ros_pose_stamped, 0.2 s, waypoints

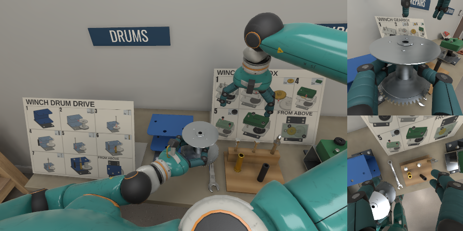R 419 -417 279, 20 -10 -98, -44 -90 1, 109, tips 0 -64 146, 12 63 147, -12 62 147. L 375 -273 180, 61 -77 -19, -78 -62 -1, 32, tips 0 24 144, 12 -26 146, -12 -25 146. Base. Camera -11 -182 648, 75 -4 -66, -10 -99 -6
right_pose: {position: {x: 0.4194, y: -0.4173, z: 0.2789}, orientation: {x: 0.968, y: -0.226, z: 0.108, w: 0.029}}
right_gripper: {position: 0.1090}
right_thumb: {thumb_x: 0.0000, thumb_y: -0.0637, thumb_z: 0.1455}
right_index: {index_x: 0.0115, index_y: 0.0625, index_z: 0.1471}
right_middle: {middle_x: -0.0115, middle_y: 0.0623, middle_z: 0.1469}
left_pose: {position: {x: 0.3749, y: -0.2730, z: 0.1799}, orientation: {x: 0.692, y: -0.338, z: 0.576, w: 0.274}}
left_gripper: {position: 0.0320}
left_thumb: {thumb_x: 0.0000, thumb_y: 0.0235, thumb_z: 0.1444}
left_index: {index_x: 0.0115, index_y: -0.0259, index_z: 0.1462}
left_middle: {middle_x: -0.0115, middle_y: -0.0252, middle_z: 0.1461}
base: {forward: 0.0000, left: 0.0000, turn_left: 0.000}

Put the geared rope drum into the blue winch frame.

right_pose: {position: {x: 0.4188, y: -0.4181, z: 0.2659}, orientation: {x: 0.990, y: -0.099, z: 0.089, w: 0.038}}
right_gripper: {position: 0.0936}
right_thumb: {thumb_x: 0.0000, thumb_y: -0.0567, thumb_z: 0.1455}
right_index: {index_x: 0.0115, index_y: 0.0515, index_z: 0.1471}
right_middle: {middle_x: -0.0115, middle_y: 0.0513, middle_z: 0.1469}
left_pose: {position: {x: 0.3733, y: -0.2551, z: 0.1529}, orientation: {x: 0.705, y: -0.310, z: 0.587, w: 0.251}}
left_gripper: {position: 0.0172}
left_thumb: {thumb_x: 0.0000, thumb_y: -0.0126, thumb_z: 0.1254}
left_index: {index_x: 0.0115, index_y: 0.0060, index_z: 0.1333}
left_middle: {middle_x: -0.0115, middle_y: 0.0057, middle_z: 0.1338}
base: {forward: 0.0003, left: 0.0000, turn_left: 0.000}
